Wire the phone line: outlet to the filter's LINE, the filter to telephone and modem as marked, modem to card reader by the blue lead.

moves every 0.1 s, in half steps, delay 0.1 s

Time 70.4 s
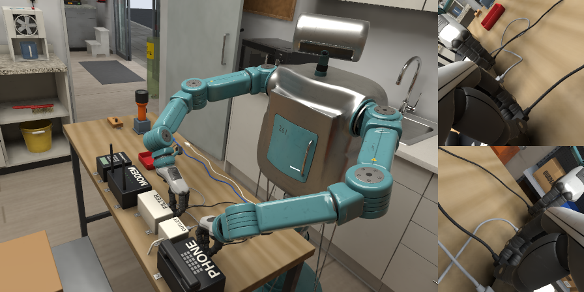C527 R482656439495599489566495425007t517537623i521559625m506559626e486593525 L508657402490600501552506415007t517464624i520441625m505442625e589592390

R495502497 L496502495
R499502497 L500504500
R498500499
hold
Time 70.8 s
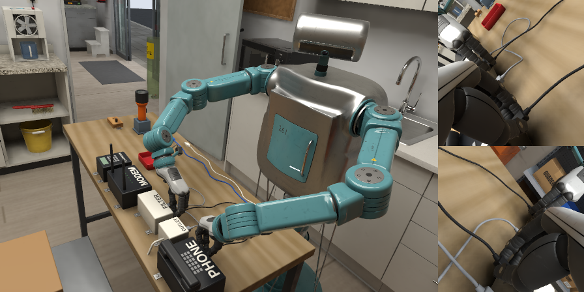C527 R482656438495599489566495425007t518537623i521560625m503558625e486593525 L508657402490599500552506415007t517464624i520441625m505442625e590592390

hold
Rt501528486i499480491m502488494 L498502499500500500500t500472487i500519492m500512494
R498500499t500510497i500493498m501496499 Lt500490497i500507498m500504498
Rt500499500i501500500m500501500 Lt500501500i499500500m500499500
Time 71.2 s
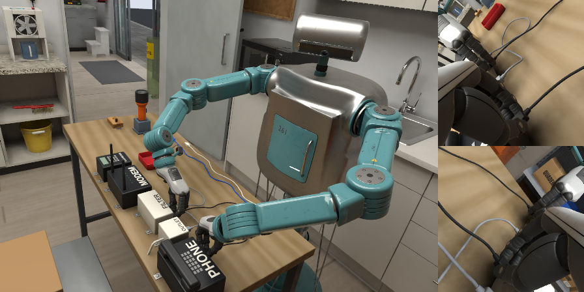C527 R483656438495599489566495425007t517537623i520560625m504558625e485593526 L508657402490599500552506415007t517464624i521441625m505442625e590592390

Rt500499500i501501500 Lt500501500i498499500m500499500
R497500501t500499500i500502500m499502500 Lt500501500i499498500m500498500
R499500502t500498500i500502500m499502500 L502502501500502500500t500501500i500498500m500498500
R508502507500494504500t500497500i500503500m499503500 L510502506495508504500t500502500i500497500m500497500
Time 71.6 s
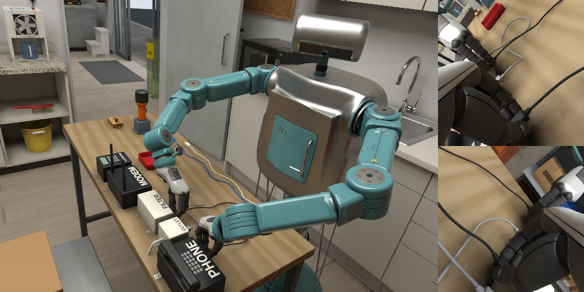C527 R482656438494599489566495425012t518534624i521563626m503560626e485593526 L508657402490599500552506415012t517467624i520439625m505440625e590592390

R517504510498492508500m500502499 L519504511492512507500
R514502508499494506500t500499500i500501500 L516502509492510507500i500500499m500499500
Rt499499500i500499500m501501500 Lt499501500i501501500m499499500
Rt498499500i500498500 Lt499501500i501500500
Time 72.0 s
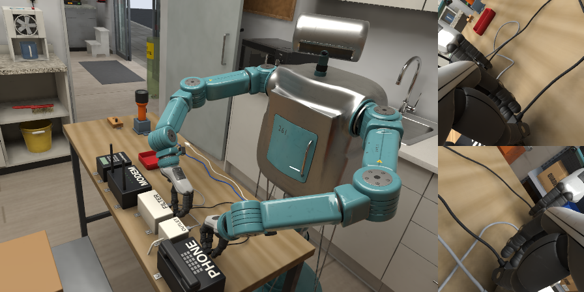C527 R484657440491599488569497428017t518532624i521565626m503562625e484592528 L511657404486599496546503411016t517468624i520437625m505438625e593592388

R500502500
Lt499501500
hold
Rt499501501i500497500m501497500 Lt499498500i500502500m500503500
Rt499503501i500495500m501495500 Lt499496500i500504500m500505500
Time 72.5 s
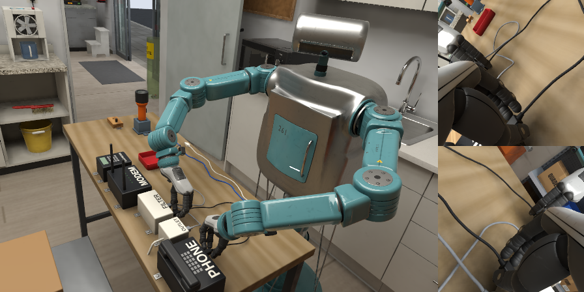C527 R484657440491599488569497428017t516531624i521563625m503563625e484592528 L510657404486599496546503411017t516469624i521437625m504437625e593592388

Ri500494500 Li500504500
Rt500505500i500494500m500495500 Lt500496500i500505500m500505500
Ri500498500m500499500 Lt500499500i500505500m499500500
R500500500t501514495i500492497m500496498 Lt500501500i500505500
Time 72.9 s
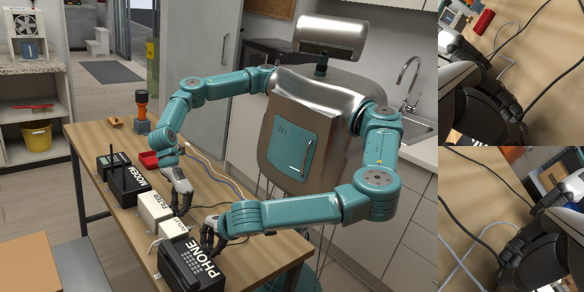C527 R484657440491599488569497428010t515533625i521558626m504559626e484592528 L510657404486599496546503411010t515466624i521442625m504441626e593592388

Rt503527488i499484492m500492495 Lt501493498i500504498m500504498
Rt505537480i499476487m500487493 Lt503477491i499513494m501509496
Rt504534483i498477489m501487494 Lt504469487i499517492m501512495
Rt503529487i499480491m501489495 Lt503471487i499517492
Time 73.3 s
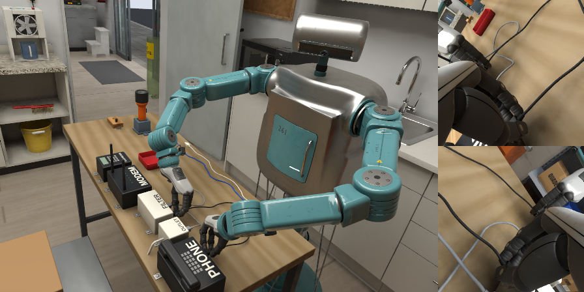C527 R485657440491599488569497428006t515537624i520557625m503558625e484592528 L510657404486599496546503411007t515465624i521444625m504442625e593592388

R498498499 L499500497
R490498497t503531486i497480491 L492498491t503471487i498518492m500512495
R480498491t504535482i494479489m500487494 L485498482t503470486i498519491
R469498486t504538479i494476487m500486493 L477496475t503466483i497522489m501514493e471496511
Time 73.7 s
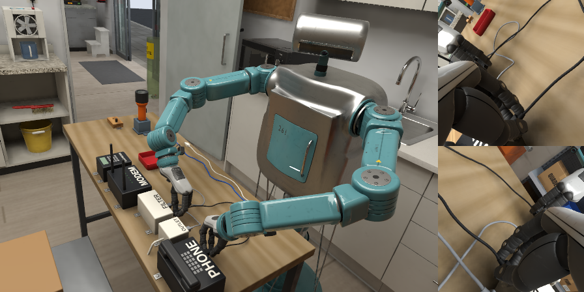C527 R484657440492599488569497428006t516537624i522556625m504558625e484592528 L510657403486599497546504411006t517464624i523444625m504442626e593592389

R458498485t504539478i498473486m501485493 L472498468t504463480i498525487m501516492
R458498485 L475498467t505463479i501527486
hold
R479500492 L490500490t503463479i497528486m503517492
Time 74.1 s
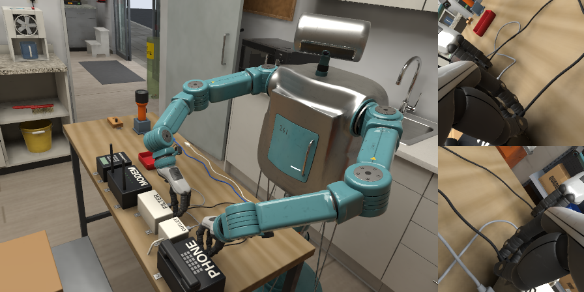C527 R483657439494599489571497429005t520540623i523559626m505559626e486594524 L509657402487599498544504410005t519461623i523442625m501441626e589592391

R498502496e491488516 L499502502
R499502497498504503500e492488514 L501502503
R497500498e497494505
Re500498500
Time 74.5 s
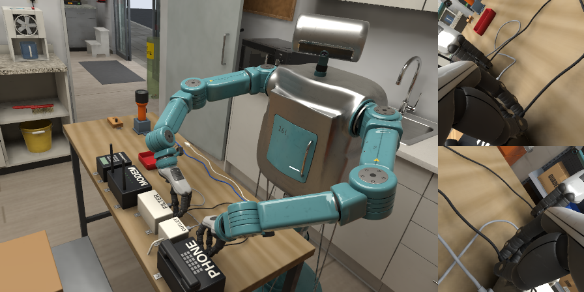C527 R483657439492599488570497428005t519539623i522559626m505559626e485592526 L509657402486599497545504411005t518462624i521443625m501442626e591592389

hold
L497502498
R495500497t501534482i497472487m500485493
R497500498t499519492i498484493m500492496
R500500500t497500499i499498498m500500499
R501500503t496493501i499503500m501504500
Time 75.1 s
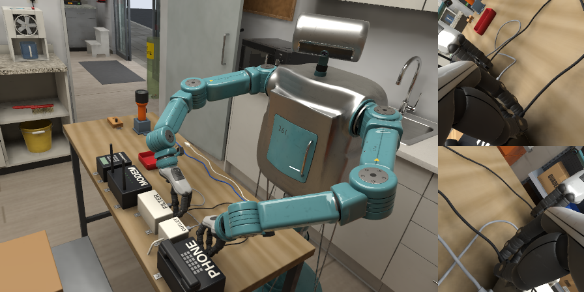C527 R484657439492599488570497428006t518538624i522559626m503558626e485592527 L509657402486599497546504411005t518462624i521443625m501442626e591591389

R502502504t497493501i500503500
Rt497494501i500503500m501503500
Rt499497500m500501500
Rt500500499i500500499
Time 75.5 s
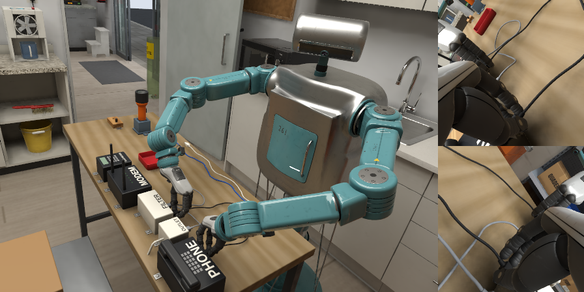C527 R484657440491599488569497428017t515531625i521563625m504563625e484592528 L509657403486599497546504411005t518462624i521443625m501442626e591591389

Rt500501500i500499500m500499500
Rt500504500i500497500m500497500
Rt500505500i500496500m500495500
Rt500505500i500495500m500495500
Rt500501500i500495500m500494500
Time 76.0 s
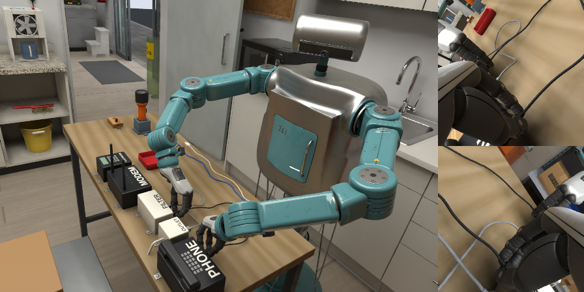C527 R484657440491599488569497428010t515534625i521559625m504559626e484592528 L509657403486599497546504411005t518462624i521443625m501442626e591591389

Ri500497500m500500499
Rt502516494i499491496m500494497
Rt504532486i498483492m500490495
Rt506542477i498475486m501484492
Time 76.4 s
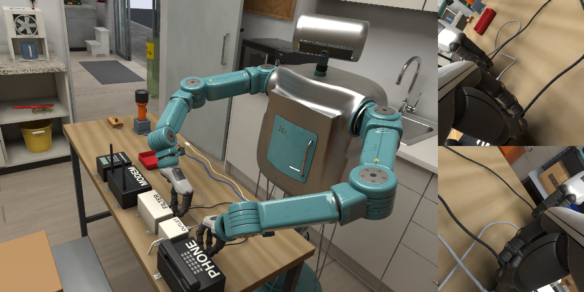C527 R484657440491599488569497428008t515535624i521556625m504558625e484592528 L509657403486599497546504411005t518462624i521443625m501442626e591591389

R497498498
R486498496
R476496493t505539478
R467496490
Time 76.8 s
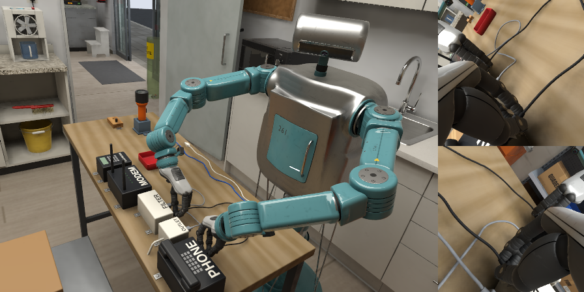C527 R484657440492599488570497428006t517537624i521556625m506558625e485592527 L509657403486599497546504411005t518462624i521443625m501442626e591591389

R457496487
R459496488
hold
R482496494
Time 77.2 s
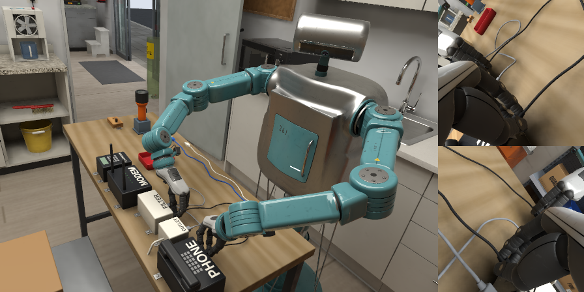C527 R482657439494599489571496430005t519539623i523559626m506560626e486594524 L509657403485599496546504411005t517462624i521443625m501442626e591592389

R502498497
R505500499
hold
hold
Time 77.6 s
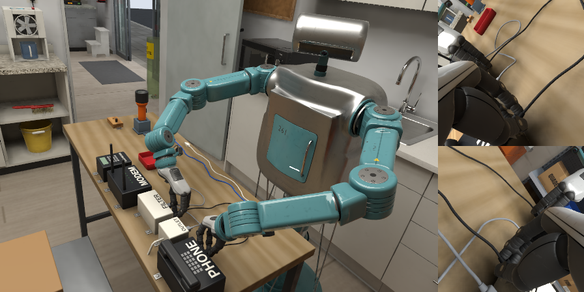C527 R483657439492599488570497428005t517539623i522558625m506559626e485593526 L509657403486599497546504411005t517462624i521443625m501442626e591591389

hold
R501498498t503534482i498476488m499485493 L498502499t503466482i498525488m504515493
Rt500517492i499488495m499494496 Lt500482492i499512494m504507495
R503496499t498496500i499503500m499503499 L500500500t498503499i500497499m502497498
R503492499t498489501i500508501m499507500 L502496501t497510501i500491500m501492499
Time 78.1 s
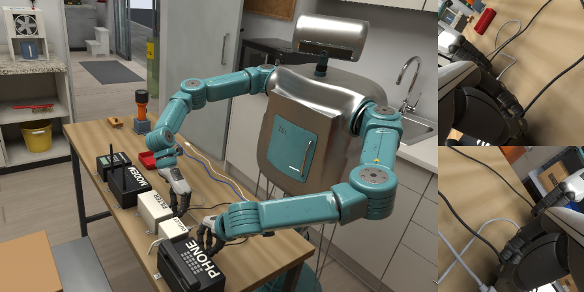C527 R483657439491599488569497428006t517538624i521558625m505559626e485593527 L509657402486599497546504411005t518462624i522443625m503442626e592591389

R507482504t498489501i500509500m499508500e493482508 L505486503t498511501i500490501m501492500
R510472510500502500500t499490501i500507500m499505500e489472519 L512472507500496500500t498510501i499491501m501493500
R511458532500512500500t500496500i500503500 L525464508501484498500t500504500i500497500m500498500
R506450554500524500500t501500500i500501500 L536460505501470498500i500501500
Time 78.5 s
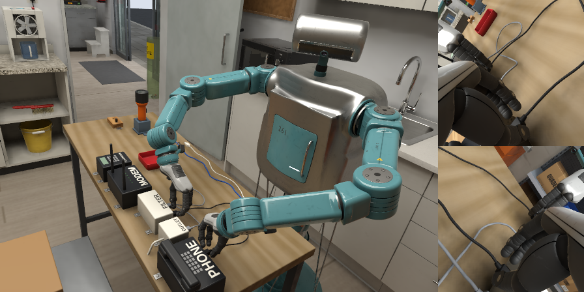C527 R484654440491599488569497428025t515527624i521566625m504567625e484590529 L510654403486599496547503412024t515473624i521433626m504433625e594590388

R489460579501540498500t500501500i500499500 L542466499501456498500t500499500
R473480591502552497500t500501500e481444605 L542476495501448498500e569456480
R461496595502558497500e491444599 L540488491501442498500e562454485
R457502593502558497500e501448591 L538494487503442499500e552456491
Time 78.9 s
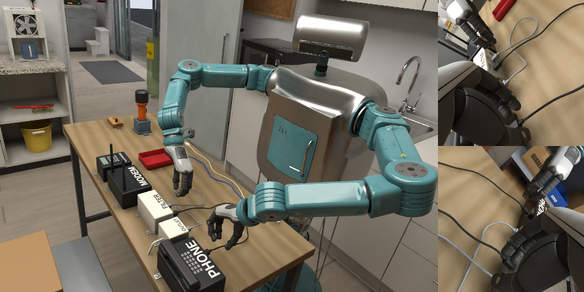C527 R482646455489599491548497412025t515527624i521566625m504567625e479579547 L518648403489599493570503428025t515473624i521434626m504433625e607582383

R456504592502560497500 L536498486503442499500e547462495
R456502592499560497500 L534500485502440497500
R456504592499560497500 L534504485502440497500
R454504591502560497500 L532504484502440497500
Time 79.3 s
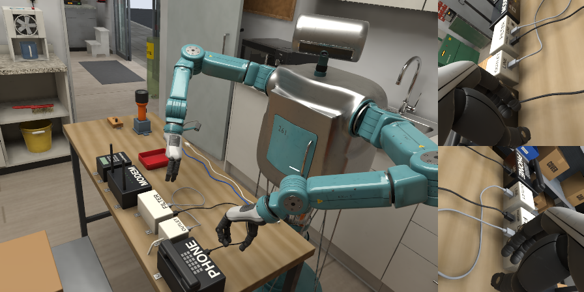C527 R473647474487599496508497400025t515527624i521566625m504567625e479570565 L526647400493599490593503463024t515473624i521434626m504433625e617574381

R454504591504560498500 L532504481501440498500
R452504590503560499500 L532502481500440500500
R453506593501560498500 L532502481500440500500
R454504591501560498500 L532502481501442498500
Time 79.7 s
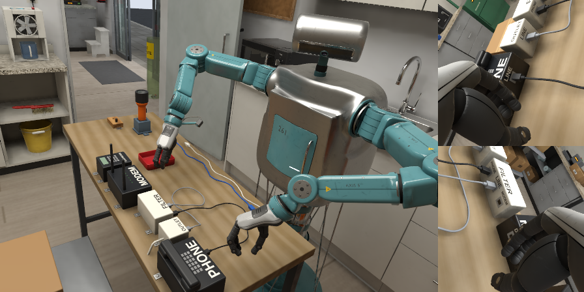C527 R464647493489599502466498406025t515527624i521566625m504567625e484573583 L533648397499599489600501504024t515473624i521434626m504433625e623576381

R455504589501558498500 L529504482501444498500
R457504582503554499500e523506541 L528504484501446498500e496502500
R465504568503544499500 L524504486501456498500
R473502551501534498500 L519502490501468498500
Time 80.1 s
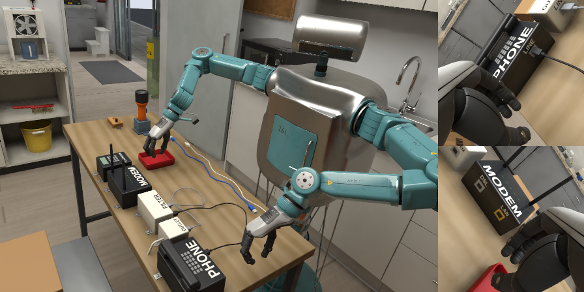C527 R454648512492599506431499428025t515527624i521566625m504567625e489577595 L540649393504599490590501543024t515473624i521434626m504433625e625578381

R484500532501522498500 L510502494501480498500
R491500516 L505500499500490500500
R497500505502504501500 L503500499500496500500
hold
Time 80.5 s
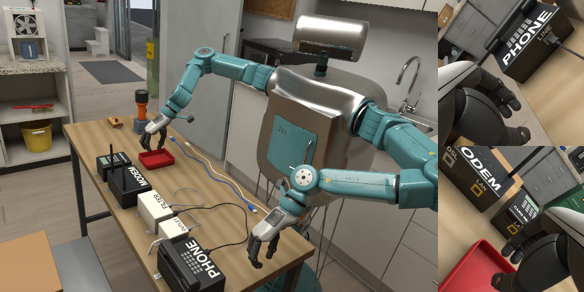C527 R450648520494599508419500441025t515527624i521566625m504567625e491577598 L543649392506599492582500558024t515473624i521434626m504433625e624578381

hold
hold
B497498500
B489493500
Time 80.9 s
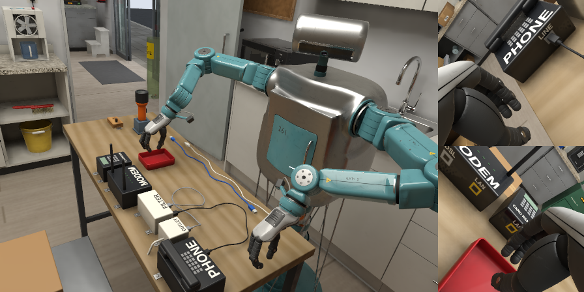C527 R450648520493599508419500442025t515527624i521566625m504567625e491577598 L543649392506599492581500558024t515473624i521434626m504433625e624578381

B478487500
B467480500
B458475500
B452471500
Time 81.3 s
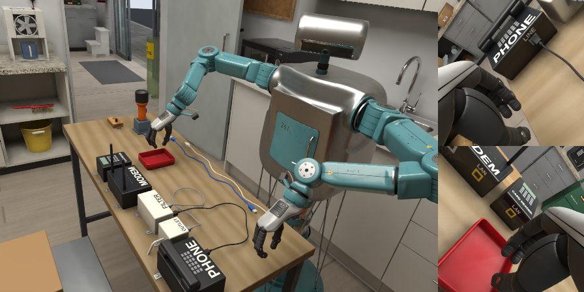C527 R455648531493599509419500442025t515527624i521566625m504567625e495577607 L548649403506599492581500558024t515473624i521434626m504433625e628578390

L499500502 B448468499
B447468499
B450469500
B455472500
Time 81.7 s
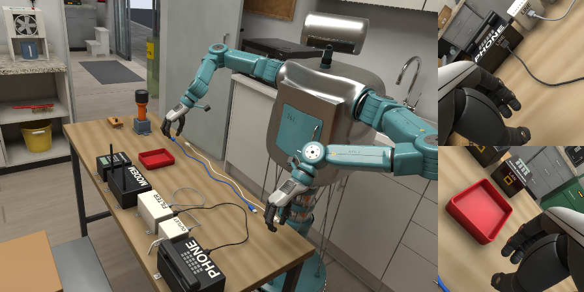C527 R466648556493599508419499442025t515527624i521566625m504567625e506577631 L558649428506599492582500558024t515473624i521434626m504433625e638578414

B462477500
B471483500
B481489500
hold
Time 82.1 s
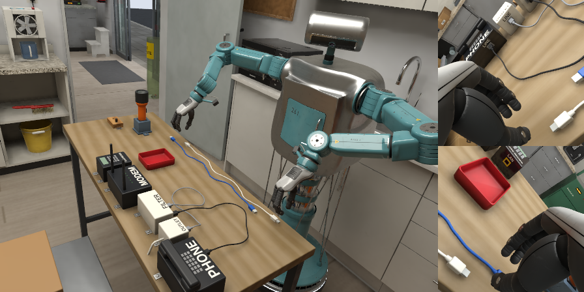C527 R473648573493599508419499442025t515527624i521566625m504567625e514577649 L565649445506599491582500558024t515473624i521434626m504433625e646578432

hold
hold
hold
hold
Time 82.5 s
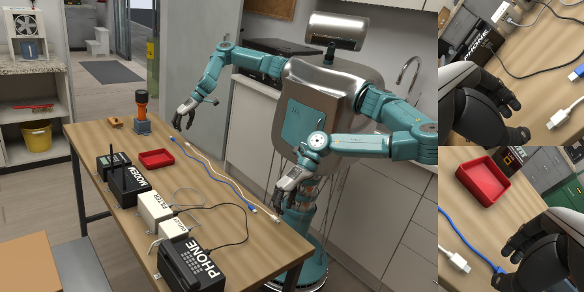C527 R473649573493599509419500442025t515527624i521566625m504567625e515577651 L565649445506599492582500558024t515473624i521434626m504433625e647578434

hold
hold
R511518485 L493518512
R522536474 L488536525
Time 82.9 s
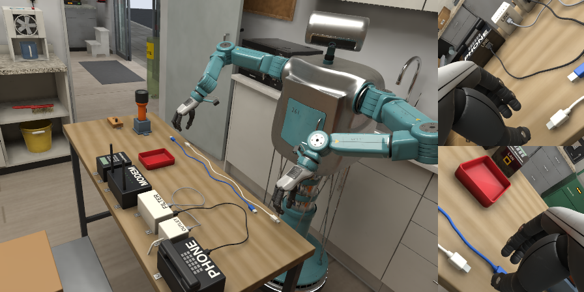C527 R474649573493599508419499442025t515527624i521566625m504567625e515577651 L565649445506599492581500558024t515473624i521434626m504433625e647578434

R528554463 L482556531
R527562465 L483564529
R520554477 L488556521
R510540490 L494538510
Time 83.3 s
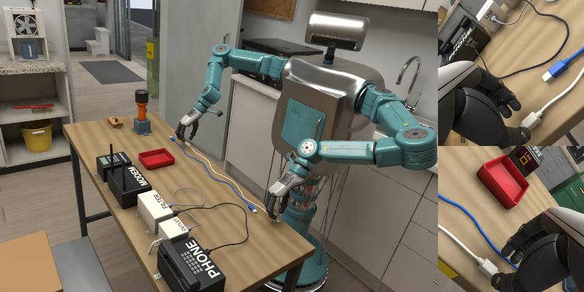C527 R480661566494599509419500442025t515527624i521566625m504567625e510581642 L562662452506599492582499558024t515473624i521434626m504433625e638585435

R502524497 L499522502
R501514498 L500512500
L500506500
R500504500501500498500 Li500499500
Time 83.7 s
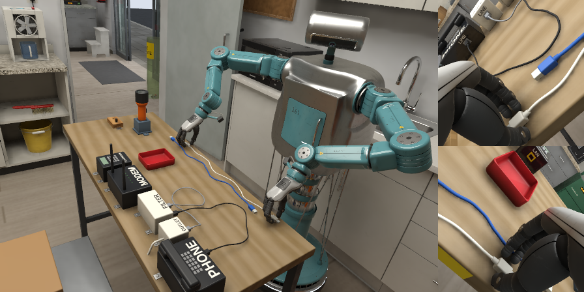C527 R480664565493599508419499442025t515527624i521566625m504567625e509583641 L562664452506599491582500558024t515473624i521435625m504433625e637587435

hold
Ri500501500 Li500498500
hold
Rt500505500i500496500m500495500 Lt500495500i500504500m500505500
Li500503500
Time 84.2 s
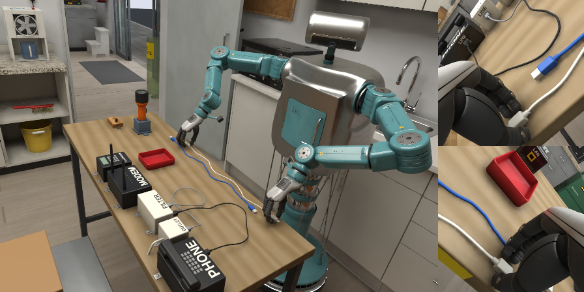C527 R480664565494599509419500442024t515527624i521566625m504567625e509583641 L562664452506599491582500558024t515473624i521434625m504433625e637587435

Rt500505500 Li500504500m500505500
Rt500505500i500495500m500495500 Lt500496500i500505500m500505500
Rt500504500i500495500m500495500 Lt500496500m500505500
Rt500504500i500495500 Lt500496500i500505500
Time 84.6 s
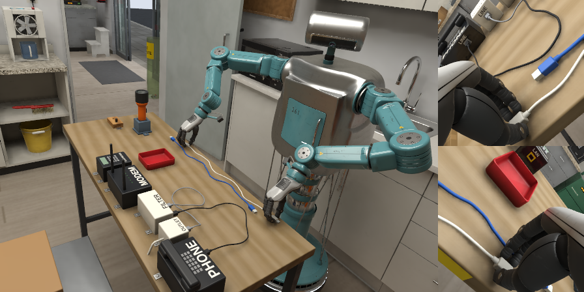C527 R480664565493599508419499442014t515533625i521562626m504561625e509583641 L561664452505599491581501558014t515468624i521437626m504440625e637587435

Rt500507498i500496498m501498499 Lt501494498i500505498m500502499
Rt502521492i499487495m501495497 Lt502480492i499514495m501506497
Rt503530485i499481491m501491495 Lt504469484i499521490m501511494
Rt503526488i499483493 Lt503471487i499519492
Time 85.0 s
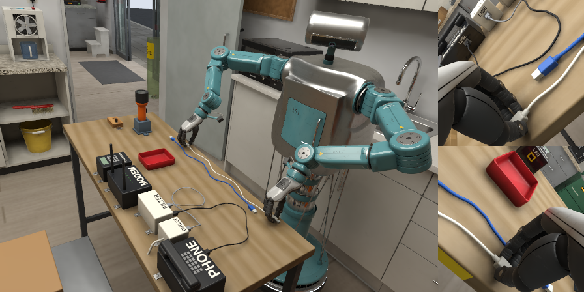C527 R480664565494599508419500442009t516536624i521560625m504559625e509583641 L561664452505599491582501558009t516464624i521440625m504441625e637587435

Rt503526488i500481492m500489495 Lt503472487i499521491m500512494
Rt503528487i500480492 Lt503471486i499521491
hold
Rt503528487i497481492 Lt503472487i501519492m501510495
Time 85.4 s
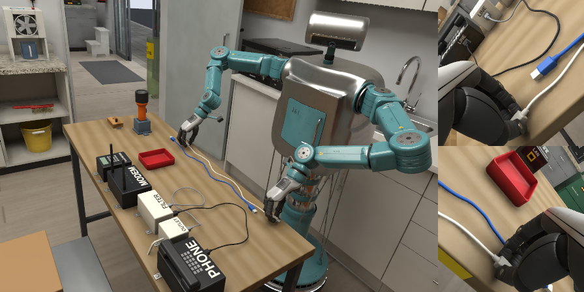C527 R480664565493599508419500442008t516536624i523559625m504559625e509583641 L561664452505599492582500558007t516464623i519440625m503442625e637587435

Rt503527488i497483493 Lt502473487
R502498501500498500500t503525490i498484494m501490496 L503498499501502498500t502474489i500518493m502510496e501488498
R501486503500492500500t503524490i500485494m501491496 L501488503501508498500t502476490i499517494m502509496
R500468500500484500500t503522491 L499468502500516500500t501477490i499516494
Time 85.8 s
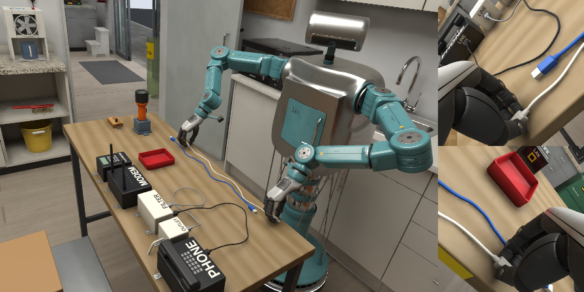C527 R480664565494599508419500441008t515536624i522559625m504559625e509583641 L562664452506599492582500557008t516464623i521440625m504442625e637586435

R502444497500474500500t503521491i498487494m500491496e512470523 L498444503500528500500t501478491i499515494
R507426492500466500500t503520492i498487495m500492496 L496424507500536500500t501479492i499513495m500509496
R508412491500458500500 L493412512500542500500t501481492
R509416489501458498500t503522491i499486494m500491496 L493414512500540500500i499512495m500508496
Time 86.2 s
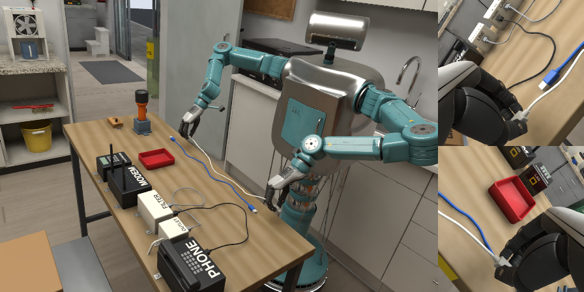C527 R481652564492599507433500426008t516536624i521559625m504559625e511578646 L561652453504599490592500539008t515464624i521441625m505441625e642580434

R507428488500466500500 L494428510500534500500t501481493
R505450491500476500500t502523491i500484494 L494450506500524500500t501479492i499513495
R502472497501486498500t502524490 L495472504500514500500t502476490i499515494m500509495e506480501
R501488498501494498500i500483494 L498488503500506500500t502475490m500510496
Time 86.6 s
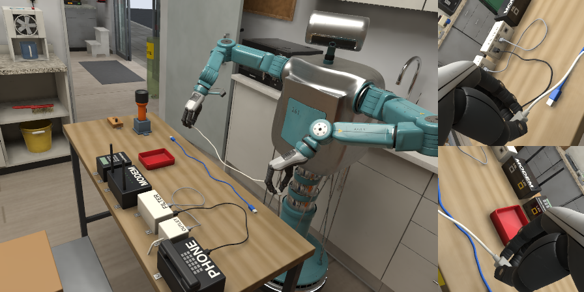C527 R482638562491599505451500413008t516536624i520560625m503559625e514573650 L560638455502599490598500518008t515465624i521441625m505442625e648573434

R501496498500498500500i499484494 L500496500
Lt503475489i500516494m500510496
Rt502522491i499485494
Lt502477490i499515494
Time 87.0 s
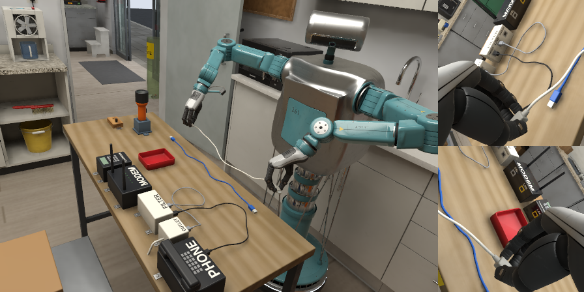C527 R482637562491599505452500412008t516536624i520559625m503559625e514573650 L560637455501599490599500516008t515464624i521441625m504442625e648572435

Rt502521492m501492497
Ri500486495 Lt502479492i498513495m500509496 B504499500
B515497500
Lt502480492 B529495500
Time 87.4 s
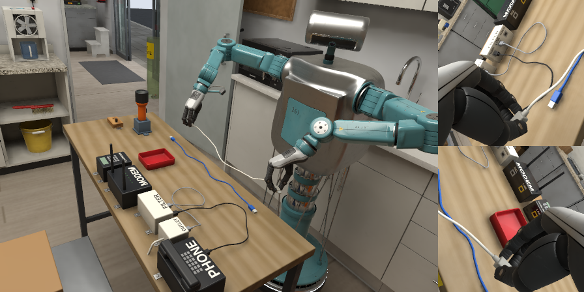C527 R482637562490599505452500412009t516536624i521559625m504559625e514573650 L559637455501599489599501516008t515464624i520441625m504442625e647572434

Rt502520492i499487495m500493496 Li500513495m501508496 B542492500
Rt502519493i499488496m500493497 B551490500
R497502501 Lt501481493i500512496 B557488500
Ri499488495 B559488500
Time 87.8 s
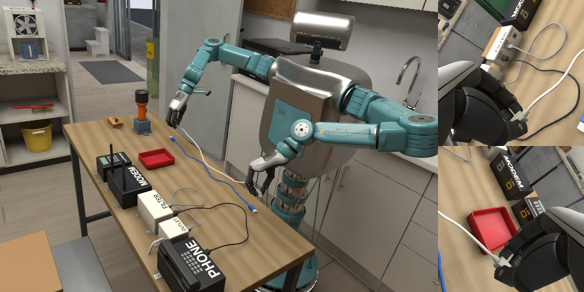C527 R464637554491599505452500412009t516536624i522559625m504559625e499573643 L541637447501599490599500516008t515464624i521441625m504442625e632572427

Lt501480492i499512495 B557489499
B550490499
B540492500
B528494500
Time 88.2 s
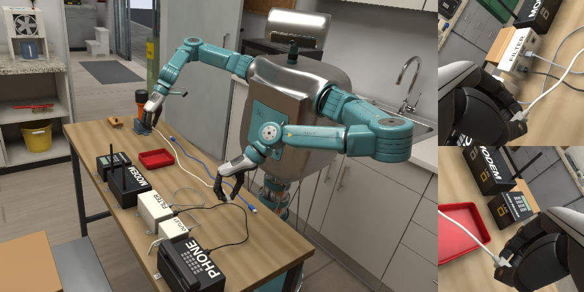C527 R441638544491599505452500412009t516535624i521559625m504559625e476573633 L518638437502599490599500516008t515465624i521441625m505442625e609572417

Rt502520492i499487495 Lt502478491i500514495m500509496 B514497500
Lt502477490
Lm500510495
Rt502521492
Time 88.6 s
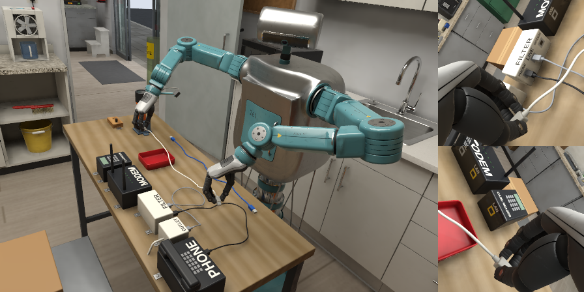C527 R436638542491599505452500412009t516536624i521559625m504559625e468573630 L513637435502599490599500516008t515464624i522441625m504442625e601572414

Rm501492497
Lt502478491m501509495
hold
hold
